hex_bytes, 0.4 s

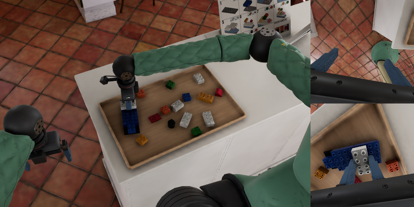R -102 965 727, -1 100 -1, -15 0 99, 30. L -309 803 387, 0 100 0, 97 0 26, 110. Base. Camera 1033, 1 80 60, 100 -1 0

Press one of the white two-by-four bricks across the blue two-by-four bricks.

7FA80589C800800800D057FC8027FE800800800000800800800
